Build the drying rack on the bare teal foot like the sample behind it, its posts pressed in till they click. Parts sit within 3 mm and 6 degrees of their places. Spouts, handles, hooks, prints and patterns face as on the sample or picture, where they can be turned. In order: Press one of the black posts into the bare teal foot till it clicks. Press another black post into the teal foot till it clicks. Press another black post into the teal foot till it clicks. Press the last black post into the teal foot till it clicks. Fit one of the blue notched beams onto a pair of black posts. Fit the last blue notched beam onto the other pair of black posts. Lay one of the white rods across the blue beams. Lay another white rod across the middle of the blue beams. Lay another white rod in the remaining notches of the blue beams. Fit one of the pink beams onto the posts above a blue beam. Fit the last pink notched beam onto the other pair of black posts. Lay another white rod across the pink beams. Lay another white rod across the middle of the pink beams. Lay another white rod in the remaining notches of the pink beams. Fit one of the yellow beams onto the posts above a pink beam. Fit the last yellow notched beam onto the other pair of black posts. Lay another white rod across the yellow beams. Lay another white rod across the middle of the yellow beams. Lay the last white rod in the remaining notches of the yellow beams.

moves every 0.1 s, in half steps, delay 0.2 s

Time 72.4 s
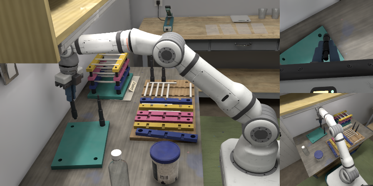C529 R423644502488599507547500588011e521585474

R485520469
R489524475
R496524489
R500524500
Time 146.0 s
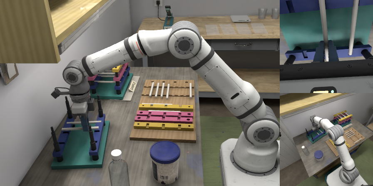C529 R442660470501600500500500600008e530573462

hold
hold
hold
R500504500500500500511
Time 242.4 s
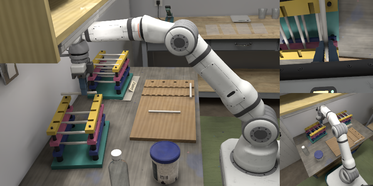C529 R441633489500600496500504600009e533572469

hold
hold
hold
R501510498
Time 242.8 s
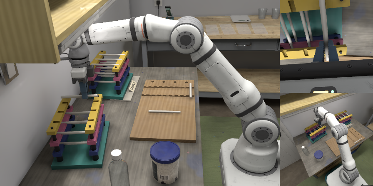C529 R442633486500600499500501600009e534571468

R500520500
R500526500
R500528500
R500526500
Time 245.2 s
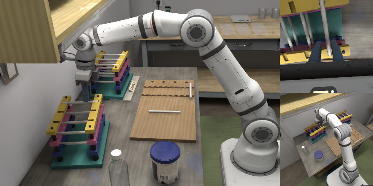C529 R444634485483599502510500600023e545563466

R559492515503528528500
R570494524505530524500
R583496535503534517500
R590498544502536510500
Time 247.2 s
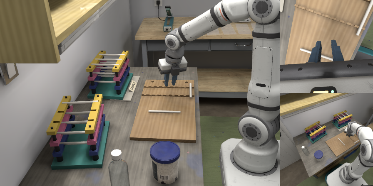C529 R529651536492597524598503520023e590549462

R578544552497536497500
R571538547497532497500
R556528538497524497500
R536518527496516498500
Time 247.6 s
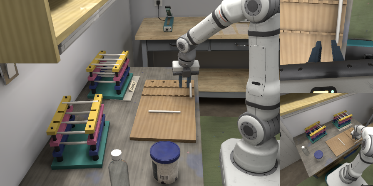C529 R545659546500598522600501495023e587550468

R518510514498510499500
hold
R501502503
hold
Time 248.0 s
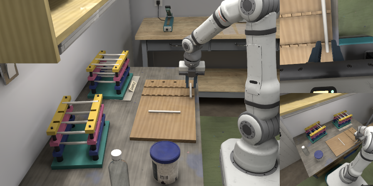C529 R550661550502598520599500486023e587551471

hold
R499514502
R498526504
R499540508
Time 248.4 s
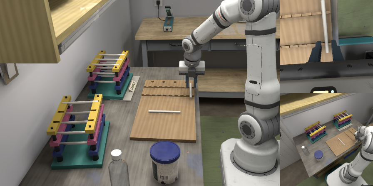C529 R550662550503598520599500486023e586551472

R500546509
R500542509
R501530507
R501516503
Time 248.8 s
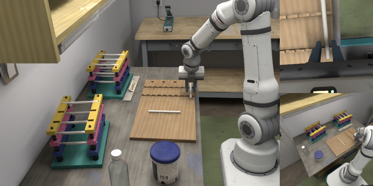C529 R550670552503598520599500486023e583552477

hold
hold
R500502500500500500478
hold
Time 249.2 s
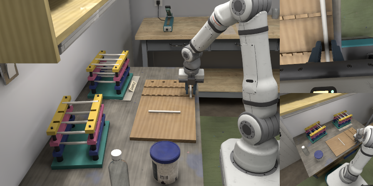C529 R550672552503598520599500486023e583553479

hold
hold
hold
hold
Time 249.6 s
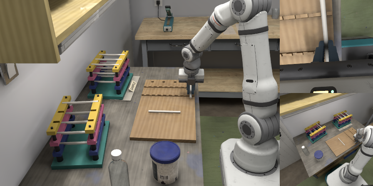C529 R550672552503598520599500486009e583553479

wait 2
R501492498
R498476495
R494452489500498500500
R487432481500494500500
R472420470500486500500
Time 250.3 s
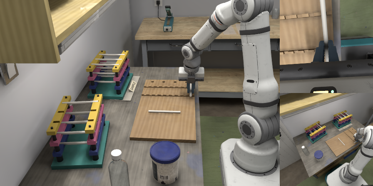C529 R550667551502598520599500487009e584552475

R454416460500476500500
R441422454500468500500
R437434450500464500500
R433446449498462499500
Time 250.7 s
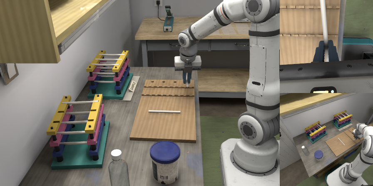C529 R541649544499598521600500502009e590550463

R429454447498460499500
R426460445500460500500
R422466444499460502500
R420472443499460502500
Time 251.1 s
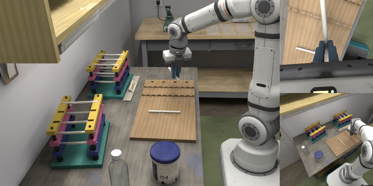C529 R527638533494598520595499530009e592549459

R418478442499460502500
R419482440500462500500
R419486440498462499500
R417488439498460499500
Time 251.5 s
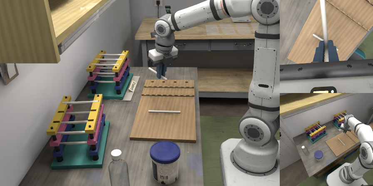C529 R510633521489598518583499555009e590549459

R417492439499460502500
R417496439499460502500
R417498439499460502500
R417500441500462500500
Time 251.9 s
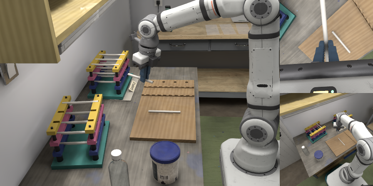C529 R493630508485598514564499577009e584550461

R417502439500462500500
R419504440499460502500
R419506440499460502500
R419508440499462502500
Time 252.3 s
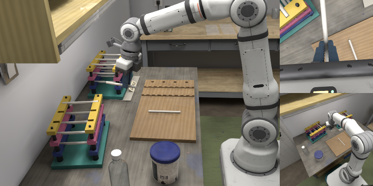C529 R476630495482598509540499592009e573552463

R416510437500462500500
R415510436500462500500
R415510436499466502500
R419512440497474501500
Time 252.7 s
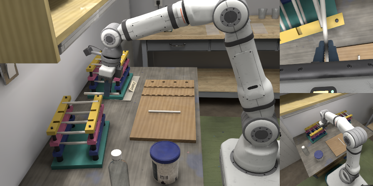C529 R458632483480598503513499599009e560556463

R429510447499484502500
R449508462500492500500
R469504475
R487502490
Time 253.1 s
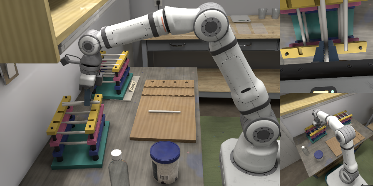C529 R444634472480598500500500600009e547561461

hold
hold
hold
hold
hold
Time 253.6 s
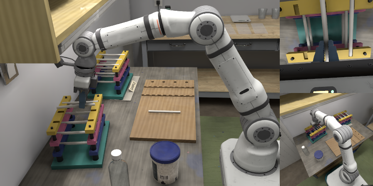C529 R442634470480598500500500600009e546562461

R497510501
R496518500
R497526501
R499528502
R500524500
R500524500
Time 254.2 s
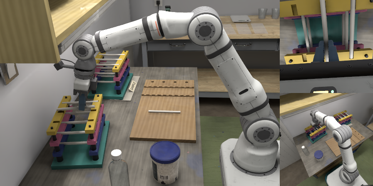C529 R441637471480598500500500600009e545563461

R500522500
hold
hold
R502512501500500491500
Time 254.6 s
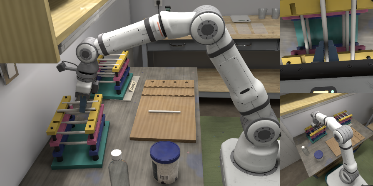C529 R441638471476597500500500600009e546562461

R504506500
R504498500
R503486499
R502486501
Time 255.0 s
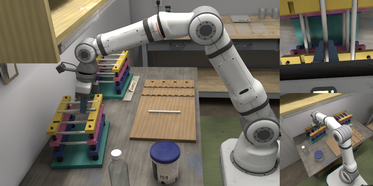C529 R442639471480598500500500600009e545563461

R500496500
hold
hold
hold
R500510500
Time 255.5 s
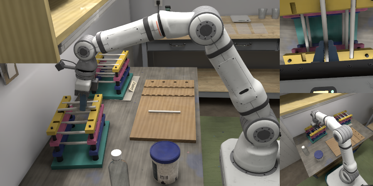C529 R442637471480598500500500600009e546562461

R500516500
R500520500
R500518500
R500514500
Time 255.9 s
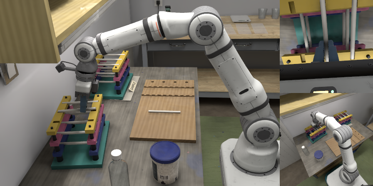C529 R442639471480598500500500600009e545563461

hold
hold
hold
R502508501500500496511
hold
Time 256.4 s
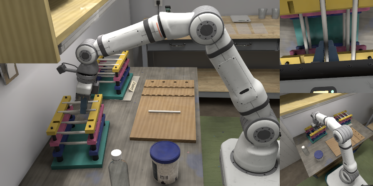C529 R442640471478597500500500600009e546562461

hold
hold
R503496499500500500500
R504486500
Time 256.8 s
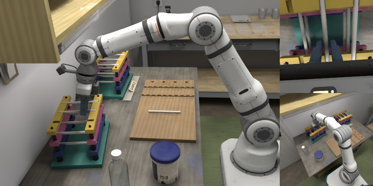C529 R442640471479598500500500600020e545563461

R510476502
R517474505500500500503
R533476515
R555476529
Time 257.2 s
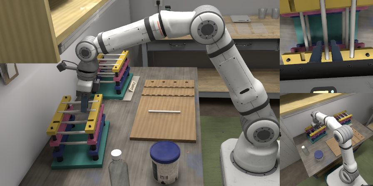C529 R444636471479598500500500600021e548561461

R575478542501502498500
R591482551
R598486554500504496500
R601488558500504491500
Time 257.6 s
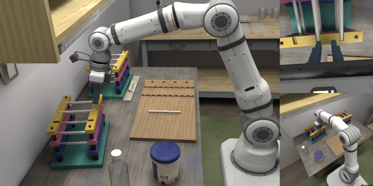C529 R458631479480598500500500600023e561555462

R599492557500506489500
R599500557500506489500
R602506556500506491500
R602514556500506491500
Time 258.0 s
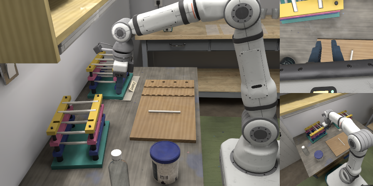C529 R479629491485599500504500600023e575551462

R600522555500506489500
R596532555500506489500
R592546554500506489500
R587560550500504489500
